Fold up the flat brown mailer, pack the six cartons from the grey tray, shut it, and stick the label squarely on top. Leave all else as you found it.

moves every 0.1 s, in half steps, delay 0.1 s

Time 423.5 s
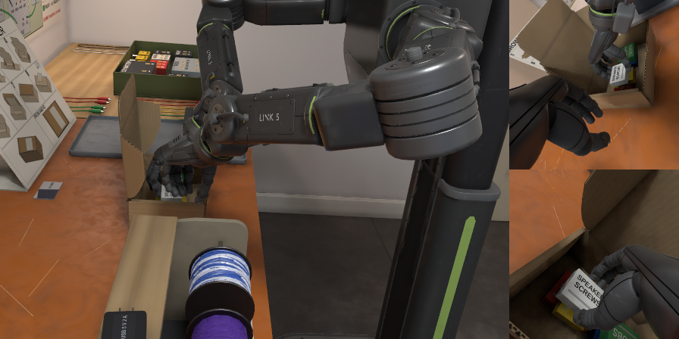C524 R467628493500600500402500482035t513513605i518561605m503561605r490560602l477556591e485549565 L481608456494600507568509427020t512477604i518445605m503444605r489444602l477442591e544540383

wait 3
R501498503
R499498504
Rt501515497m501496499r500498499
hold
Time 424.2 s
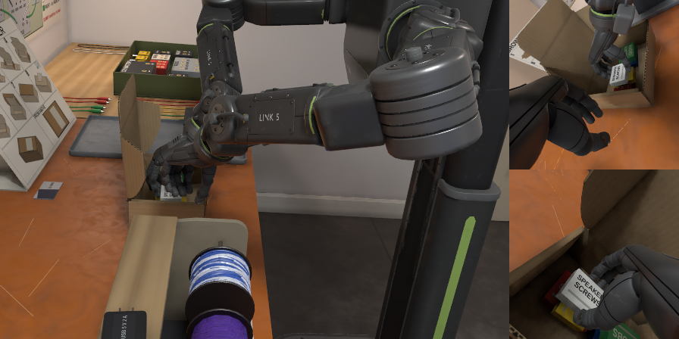C524 R467628493500600500402500482035t513513605i518561605m503561605r490560602l477556591e485549565 L481608456494600507568509427020t512477604i518445605m503444605r489444602l477442591e544540383

hold
Rt501511498i499494499m500497499r500499500
Rt500504500i500498500m500499500
Rt500499500i500501500m500501500r500501500l500501500
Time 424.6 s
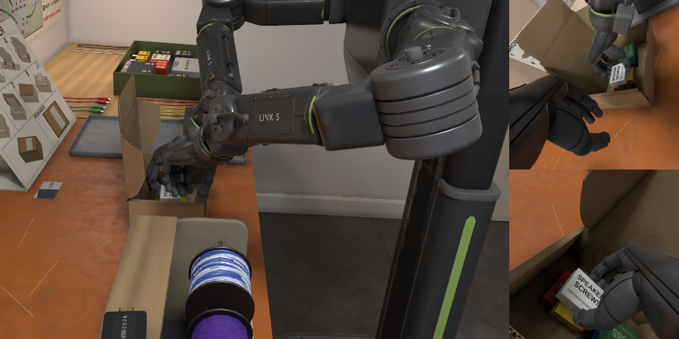C524 R467628493500600500402500482036t514513604i518561605m503561605r490560602l477556591e485549565 L481608456494600507568509427020t512477604i518445605m503444605r489444602l477442591e544540383

Ri500501500m500501500r500502500l500502500
Rt500499500i500502500m500502500r500503500l500503500
Rt500498500i500502500m500503500r500503500l500503500
Rt500496500i500505500m500506500r500506500l500506500
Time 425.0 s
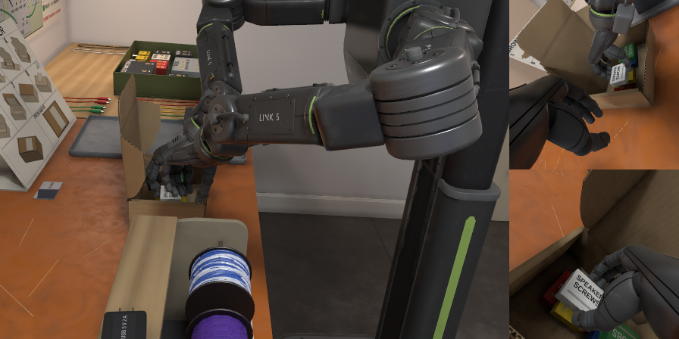C524 R467628493500600500402500482040t513510605i518564605m503563605r490563602l477559591e485549565 L481608456494600507568509427020t512477604i518445605m503444605r489444602l477442591e544540383

Rt499498500i500505500r500506500l500509500
Rt499500500
Rl500505500
Rm500501500l500503500
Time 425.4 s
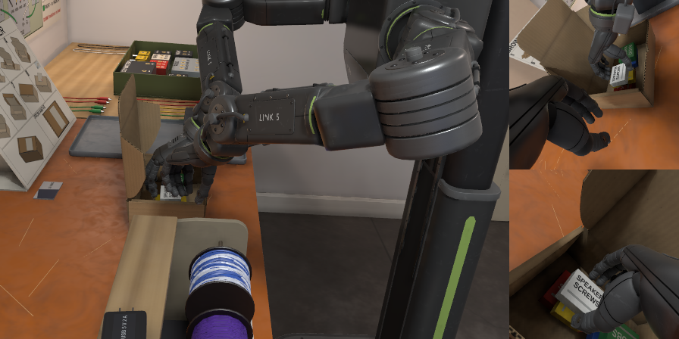C524 R467628493500600500402500482047t513509605i518568605m503568605r490569602l477568591e485549565 L481608456494600507568509427020t512477604i518445605m503444605r489444602l477442591e544540383

Rt500501500l499503500
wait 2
R511466502
R519436508e498460513
R531422532e501428527
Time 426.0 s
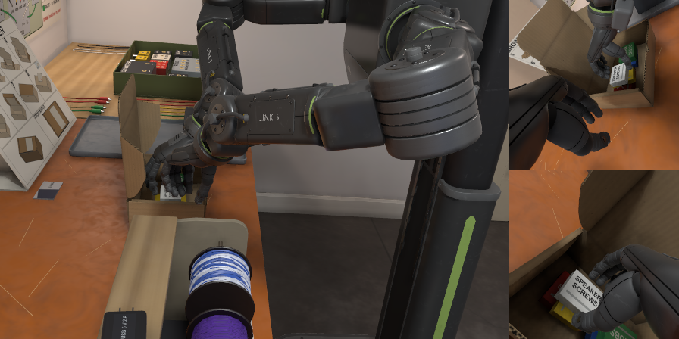C524 R468623494500600500402500482046t513510605i518568605m503569605r490569602l477571592e485546566 L481608456494600507568509427020t512477604i518445605m503444605r489444602l477442591e544540383

R541430565e507418552
R548442610e519428591
R547452643e536442628
R539462659501502498500e554460652
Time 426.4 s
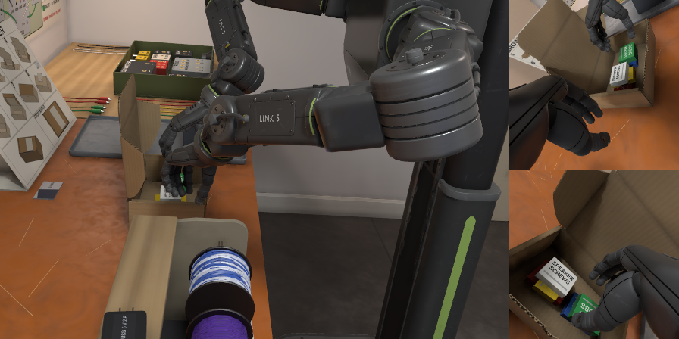C524 R475612510499600500402499481046t513510605i518568605m503569605r490569602l477571592e488533581 L481608456494600507568509427020t512477604i518445605m503444605r489444602l477442591e544540383

R527472661501504498500e573480662
R511480655501506498500e591494657
R500484650501506498500e611506656
R494488651501508498500e636534653
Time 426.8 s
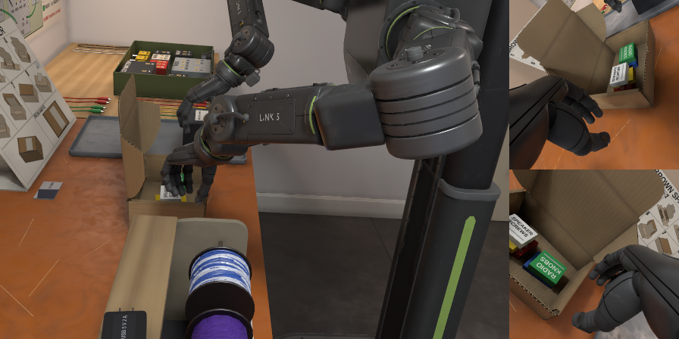C524 R478608534499600500401499484046t513510605i518568605m503569605r490569602l477571592e498530603 L481608456494600507568509427020t512477604i518445605m503444605r489444602l477442591e544540383

R492494655500508500500e662560644
R491498664502508501500e677564620
R489500670502508501500
R489502667502510501500
